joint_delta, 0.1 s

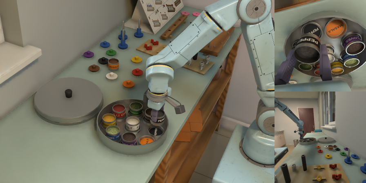R joints -7 19 24 120 -25 50 25, 421 183 91, 0 0 -100, 0 100 0, 47. Torso joints 431. Camera 77 1107 920, 33 -73 -59, -89 -44 5

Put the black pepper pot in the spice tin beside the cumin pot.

R499502499500500497502490
